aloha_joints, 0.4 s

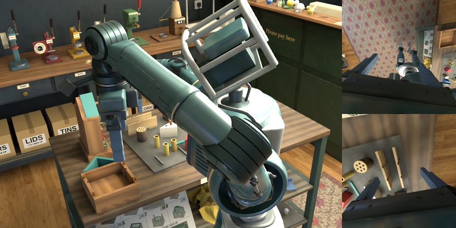R joints 83 81 -93 42 -83 82 -66, 340 -732 129, 1 1 -100, 45 -89 0, 110. L joints 162 41 -119 91 -38 112 -133, 327 228 535, 0 0 -100, 0 -100 0, 110. Torso joints 488. Base. Camera 257 877 935, -5 -88 -48, -100 9 -5
[2.836, 0.712, -2.079, 1.594, -0.658, 1.961, -2.321, 1.00, 1.447, 1.411, -1.618, 0.741, -1.445, 1.439, -1.144, 1.00, 0.488, 0.000, 0.000, 0.000]

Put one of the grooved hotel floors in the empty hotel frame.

[2.836, 0.712, -2.079, 1.594, -0.659, 1.961, -2.321, 1.00, 1.412, 1.407, -1.625, 0.731, -1.418, 1.410, -1.154, 0.51, 0.488, 0.000, 0.000, 0.000]
